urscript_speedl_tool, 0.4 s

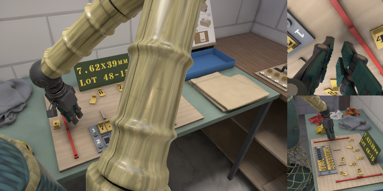R -254 557 586, 12 96 24, -90 0 44, 16. Base. Camera 632, 1 61 79, 100 -2 0

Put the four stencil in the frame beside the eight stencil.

speedl(in_tool([0.073, 0.123, -0.022, 0.45, -0.14, 1.44]), a=5)
rq_move(219)
set_base([0.000, 0.000, 0.000])
